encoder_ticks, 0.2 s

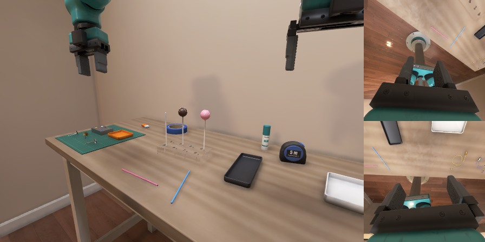R joints -12 24 89 -21 73 19, 616 -269 298, 0 0 -100, 0 -100 0, 94. L joints -8 29 77 -8 84 25, 626 278 301, -15 -18 -97, 25 -96 14, 46. Camera 250 -199 280, 87 44 -24, 45 -89 -1
1914,2321,3057,1813,2873,2263,94,1960,2373,2924,1956,3006,2327,46

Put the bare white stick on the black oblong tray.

1915,2321,3057,1814,2873,2263,94,1977,2422,2851,2024,3054,2378,30
